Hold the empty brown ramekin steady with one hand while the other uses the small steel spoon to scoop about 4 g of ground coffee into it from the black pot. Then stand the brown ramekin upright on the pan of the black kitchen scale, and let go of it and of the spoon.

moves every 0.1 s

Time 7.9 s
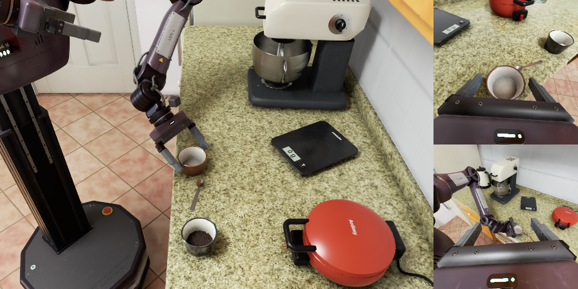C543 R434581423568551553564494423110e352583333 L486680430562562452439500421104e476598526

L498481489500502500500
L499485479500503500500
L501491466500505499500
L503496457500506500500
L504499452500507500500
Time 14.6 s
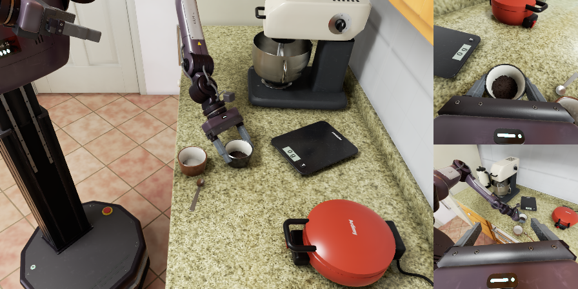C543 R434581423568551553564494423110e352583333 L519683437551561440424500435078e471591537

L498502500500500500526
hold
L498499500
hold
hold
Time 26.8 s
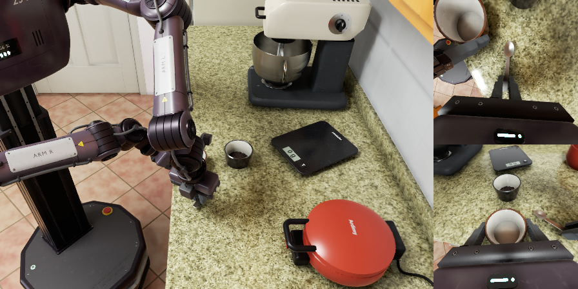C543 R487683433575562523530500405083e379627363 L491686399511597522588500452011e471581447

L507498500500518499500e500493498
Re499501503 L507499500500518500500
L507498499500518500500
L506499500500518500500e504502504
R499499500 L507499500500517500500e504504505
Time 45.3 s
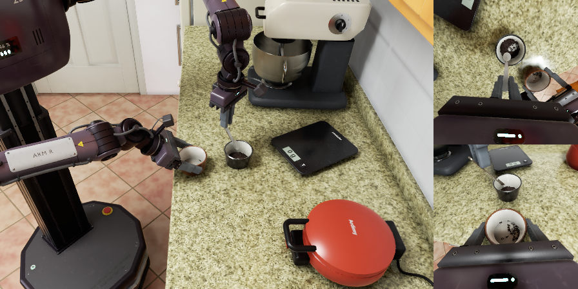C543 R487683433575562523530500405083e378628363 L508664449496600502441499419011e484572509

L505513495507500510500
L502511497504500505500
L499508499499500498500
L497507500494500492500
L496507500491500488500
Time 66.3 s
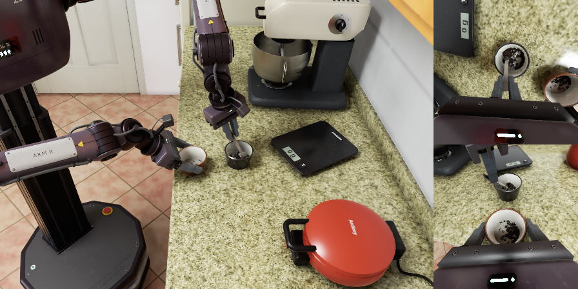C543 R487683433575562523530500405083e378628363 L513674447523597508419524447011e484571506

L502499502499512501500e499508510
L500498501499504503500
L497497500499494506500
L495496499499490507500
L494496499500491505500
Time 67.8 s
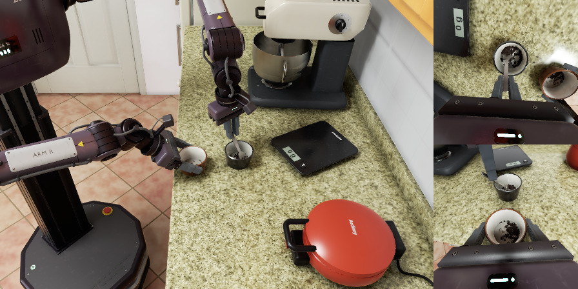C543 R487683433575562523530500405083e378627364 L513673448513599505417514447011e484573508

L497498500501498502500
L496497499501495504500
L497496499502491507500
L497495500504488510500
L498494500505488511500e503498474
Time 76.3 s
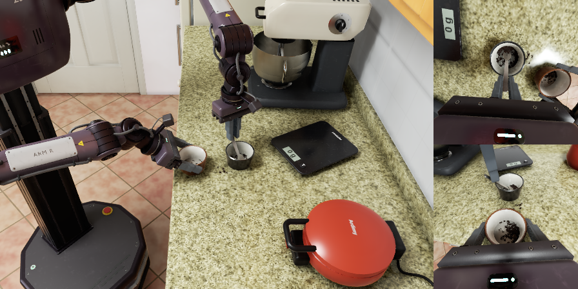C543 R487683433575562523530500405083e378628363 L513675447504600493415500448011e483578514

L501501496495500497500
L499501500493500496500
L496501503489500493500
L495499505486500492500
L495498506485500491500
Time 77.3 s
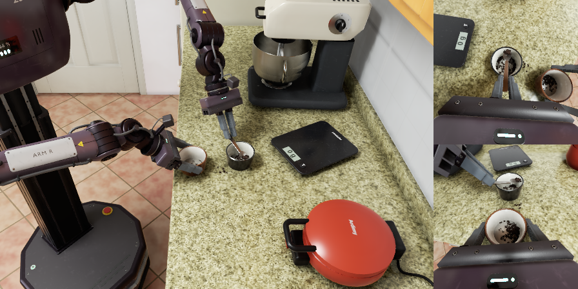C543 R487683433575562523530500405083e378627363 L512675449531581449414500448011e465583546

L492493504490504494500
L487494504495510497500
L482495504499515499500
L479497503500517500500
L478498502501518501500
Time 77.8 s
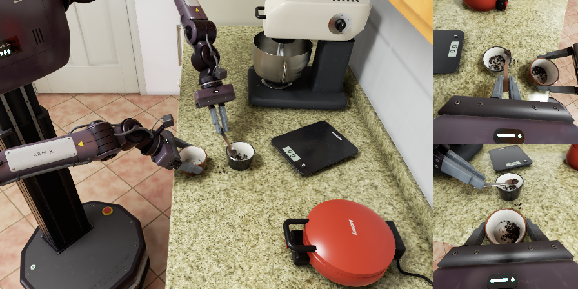C543 R487683433575562523530500405083e378627363 L504673451522574436406501467011e457582552

L479498501501518501500
L480498500501519500500
L479499500501519500500
L479498499501518501500
L482497498504514502500
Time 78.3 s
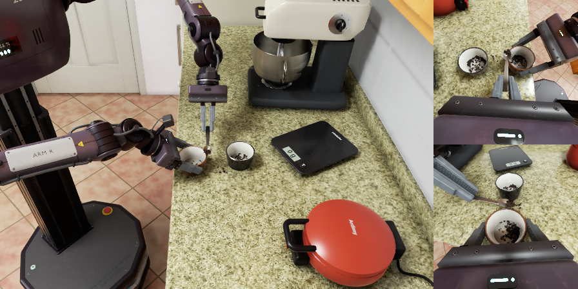C543 R487683433575562523530500405083e378627363 L494672451498575434400500502011e458582552

L485496497507509504500
L489494496510503506500
L492494497514498508500
L493494497516496509500
L495494496516495509500
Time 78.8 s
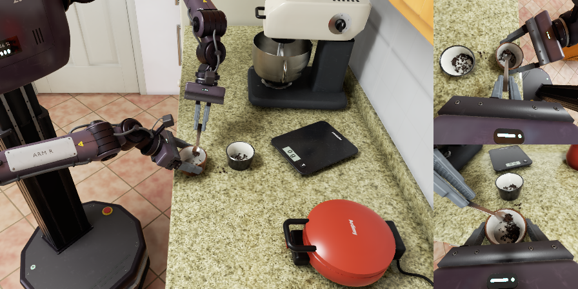C543 R487683433575562523530500405083e378627363 L488670450485586452401486505011e465582545

L495494496516495509500e525496472
L495494495515495509500e524493469
L496494494515495509500e524492466
L495495494515496508500e522493464
L497496495512497506500e517495470
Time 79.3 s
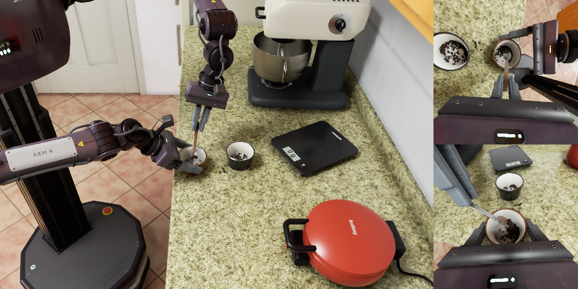C543 R487683433575562523530500405083e378627363 L487668447474593474405471491011e477579529

L497497497508498505500
hold
hold
hold
hold
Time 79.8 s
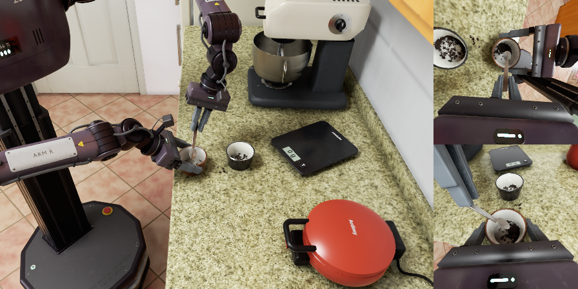C543 R487683433575562523530500405083e378627363 L486667446469594483407467486011e480578524

hold
L500494499501498498500
L503489499503497495500
L509485498504496492500
L517485495505494491500
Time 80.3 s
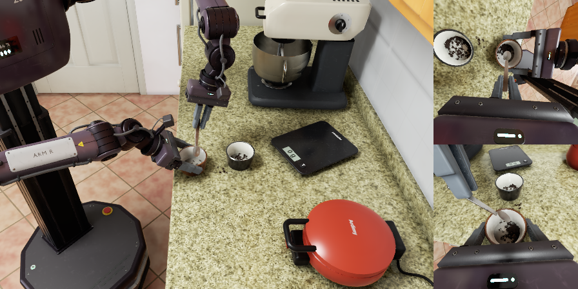C543 R487683433575562523530500405083e378627363 L488664446475595484406472482011e480577523

L525489492505494491500
L530495489504494491500
L532498488504494491500e508489473
L532497488505495490500e507484473
L532496488505495490500
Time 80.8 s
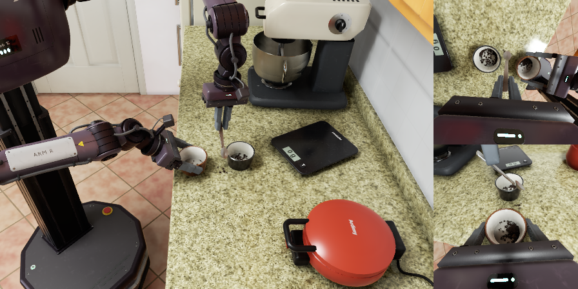C543 R487683433575562523530500405083e378627364 L506660440495600492405492468011e483572512

L530497489504494491500
L522498491503495493500
L514499494502495495500
L506499497500486498500
L501499500498473500500e501500494
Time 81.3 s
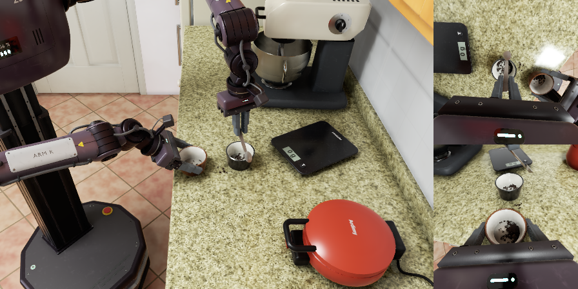C543 R487683433575562523530500405083e378627363 L517660436506600497410504458011e485571503

L498499501497461501500e500496496
L497498500497453501500
L498498499497449501500e501502495
L499500500497448502500e501501495
L498499500497448502500
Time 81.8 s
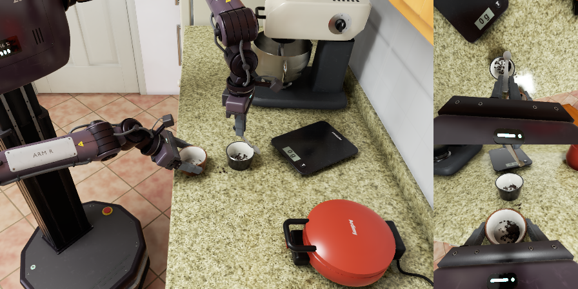C543 R487683433575562523530500405083e378627363 L517660436506600497480498402011e485570503

L498499500497448501500e500499497
L498499501497448501500
L498498500496448501500e501502496
L498499500496447502500e500497497
L498499500497449502500
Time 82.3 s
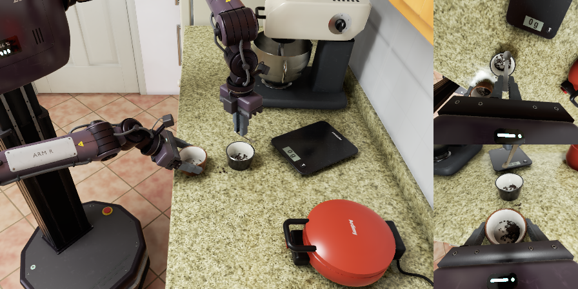C543 R487683433575562523530500405083e378627363 L517660436506600497572493431011e485570503

L498499500498457501500
L498499499498466501500e501501495
L497500495500479501500
L495501489503489500500e502496476
L492504482506491500500e501493463
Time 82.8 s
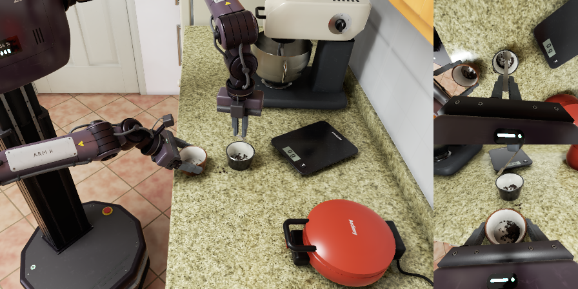C543 R487683433575562523530500405083e378627363 L516660433506600500597494478011e485570499

L490504476507490500500e499493454
L492503479506491500500e498499460
L495501487504493500500e498502472
L496501495e498501485
Le499501493
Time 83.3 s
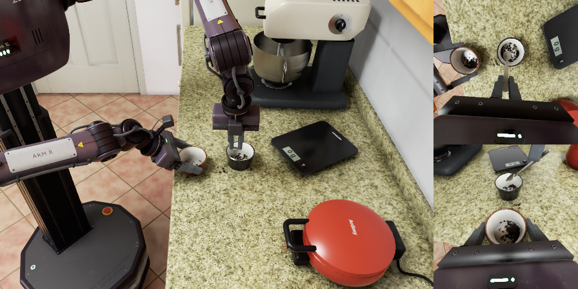C543 R487683433575562523530500405083e378627363 L513662424505599510600496492011e484568483

hold
hold
L499502501497500501500
L499505502493500502500
L499510507489500503500
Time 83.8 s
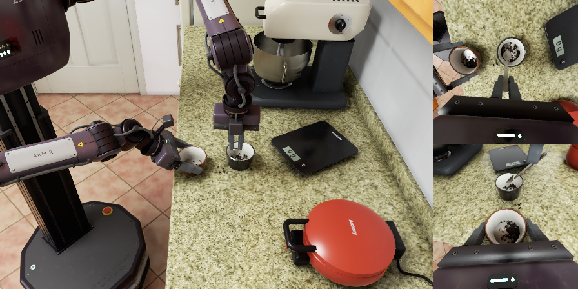C543 R487683433575562523530500405083e378628363 L514664425503600504600497492011e485569487

L499513510486501503500
L499513509486501503500
L498510506489501502500
L496507504494505502500
L495504503497510501500
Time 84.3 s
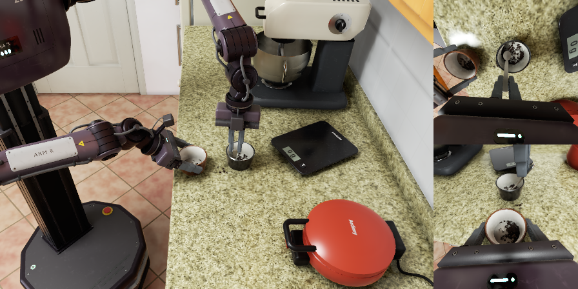C543 R487683433575562523530500405083e378628363 L514670429497599483599501488011e485574503

L494502503500514501500
L494501504502517501500
L494500505503518501500
L494500505503518501500
L494499505503518501500e501495487
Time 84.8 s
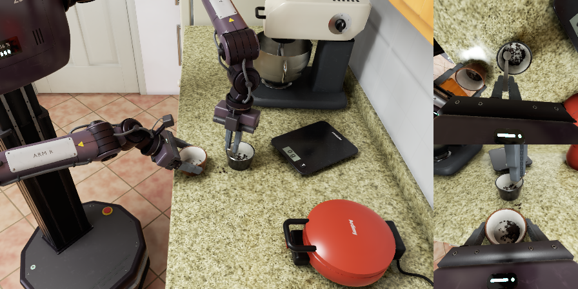C543 R487683433575562523530500405083e378628363 L511672431491599487592503461011e485573501

L494499505503518500500e500492485
L495500505504517500500e500493484
L495500505504517500500e501498485
L496500505504518500500e501498486
L496501505504518500500e500497484
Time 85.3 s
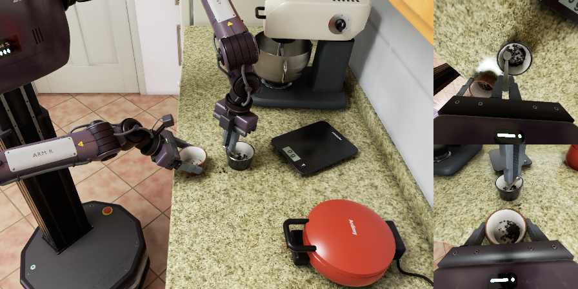C543 R487683433575562523530500405083e378627364 L509672434488599497573507432011e485570495

L497501505504518500500e499496483
L498500504504517499500e499499483
L497499503505517499500e500504486
L497500504505517499500
L498501504505517498500
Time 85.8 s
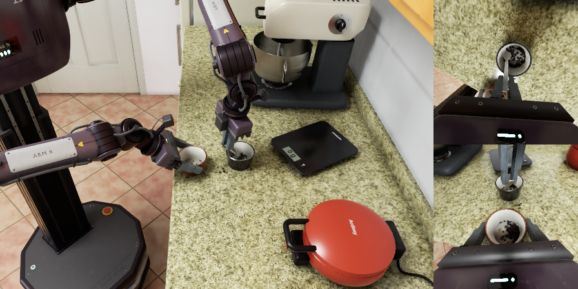C543 R487683433575562523530500405083e378627363 L509673436490599510547513413011e485569488

L498501504504517498500
L498500504504518499500
L498500504504517499500
L498500504504517498500
L499500505503517498500
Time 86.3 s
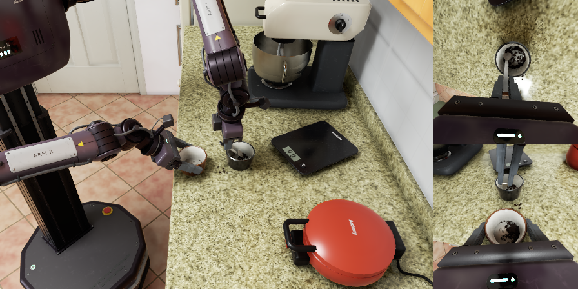C543 R487683433575562523530500405083e378628363 L508674438497598520516520403011e484567483

L499500505503517499500
L499499505502518499500
L499499505501518499500
L500499505501517499500e501501505
L500499505500517499500
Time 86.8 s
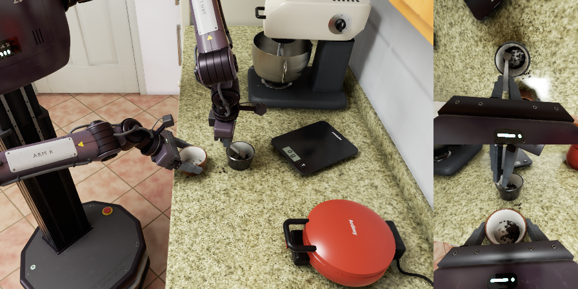C543 R487683433575562523530500405083e378627363 L509674441508597523480524405011e484566484

L500499506500518500500
L501499506500518500500e501502508
L502499505500517500500e502506511
L502499505500517500500
L502499505500518500500e501504511
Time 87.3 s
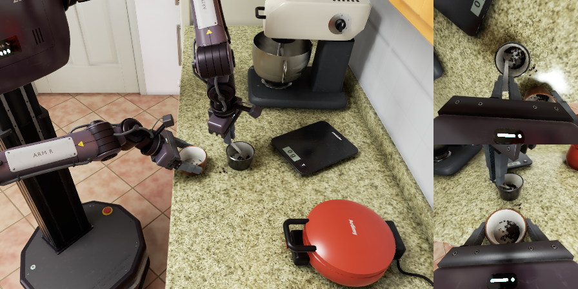C543 R487683433575562523530500405083e378627364 L511674444514597519452524416011e485566491

L502499504500518500500e501506513
L502499504500517500500e501508513
L503499504500517500500e501509513
L504499504500517500500e500507514
L504499503500518499500e500509513
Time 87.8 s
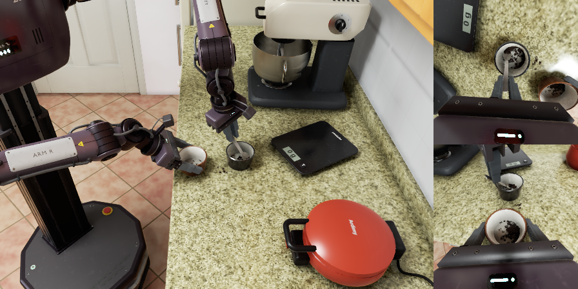C543 R487683433575562523530500405083e378627363 L513674446520597513424524439011e485569500

L504498503500518499500
L504498502500518500500e499505512
L504499502500517500500e499507511
L504499502500517500500e498504512
L504499501499517500500e498505512
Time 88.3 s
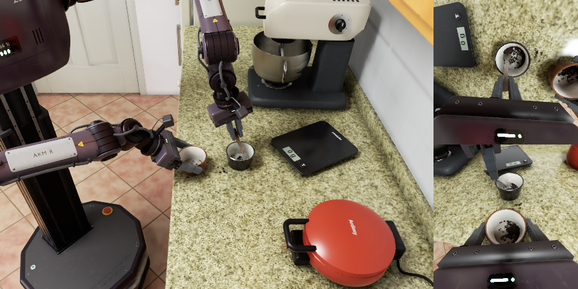C543 R487683433575562523530500405083e378627363 L516674448524597505408524468011e484572508

L503499500499513501500e499507508
L501498501500508502500
L498497500500499505500
L495497500500491507500
L495497500501490506500
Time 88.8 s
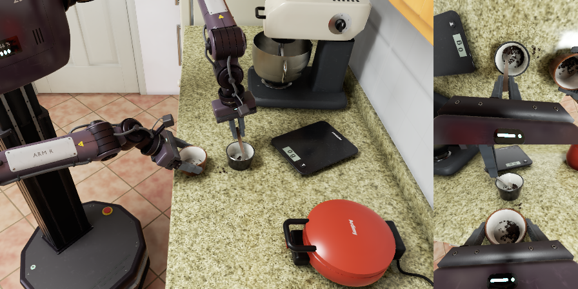C543 R487683433575562523530500405083e378627363 L517673448517599503405517475011e484574510

L495497500501493504500
L496498500501496502500
hold
hold
hold
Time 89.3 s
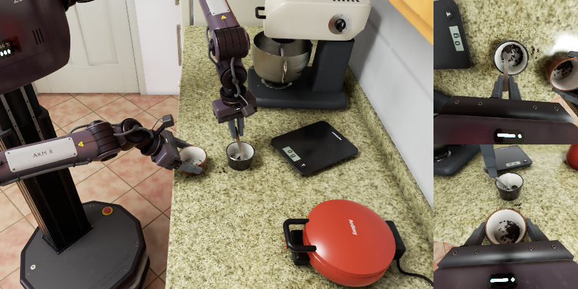C543 R487683433575562523530500405083e378627363 L516673448513599505406514468011e484574508

hold
hold
hold
L498497500501498502500
L496496500502495504500
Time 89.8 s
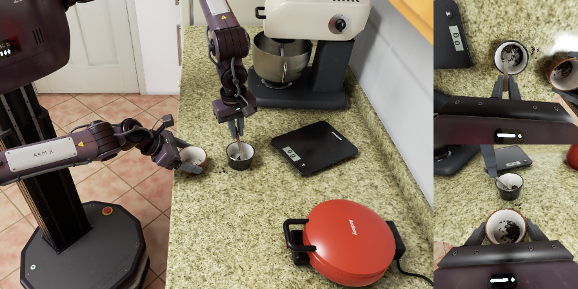C543 R487683433575562523530500405083e378627363 L516673448511599506406513467011e484574507

L495496500503491506500
L495496500505487508500
L496495499507486509500e503496469
L497495498508487510500e502494462
L498495499508487509500e500497461
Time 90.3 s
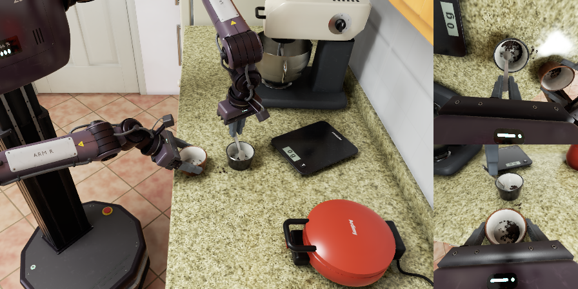C543 R487683433575562523530500405083e378627363 L515671448493598517415503448011e486572495

L498496499507488508500e499503464
L498497499502491504500e500506485
L496500500497494499500
L495504503492497493500
L495505501487499489500
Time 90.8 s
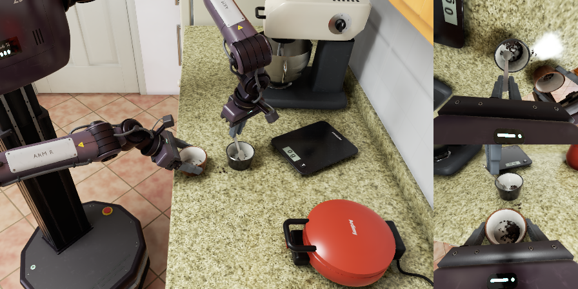C543 R487683433575562523530500405083e378627363 L514671447486597517423500436011e486573494

L495506498486500489500
L496506495487500489500
L497506493489500491500
L499504493492500493500
L499502495494500495500
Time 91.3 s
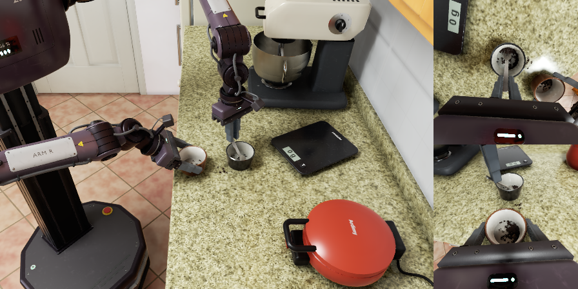C543 R487683433575562523530500405083e378627363 L513675445506600493424500435011e483575513

L498501498495500496500
L497501502493500494500
L496500504489500490500
L495499505487500489500
L495498505486500488500
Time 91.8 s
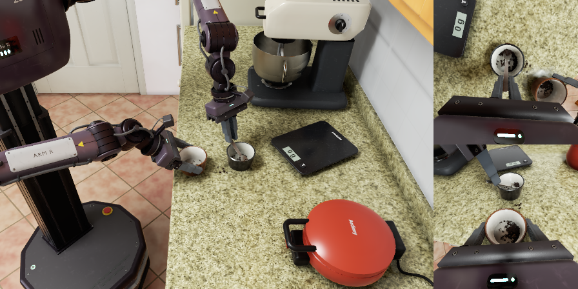C543 R487683433575562524530500405083e378627363 L512675446520595476424500435011e478578527

L495499503486500488500
L495500502486501488500
L496499501486501488500
L496497502487500489500
L495493504489502491500
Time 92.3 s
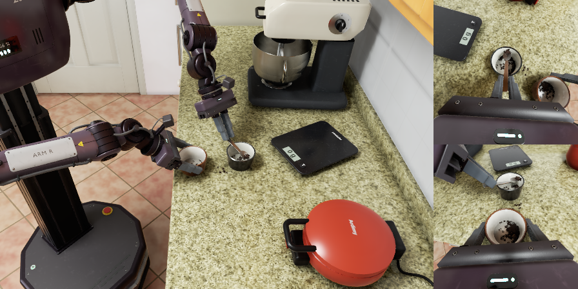C543 R487683433575562523530500405083e378627363 L510675447537581455423500436011e466583544

L491492505493506494500
L487494505496512497500
L484496505499516499500
L484498504500518500500
L484499503501519501500
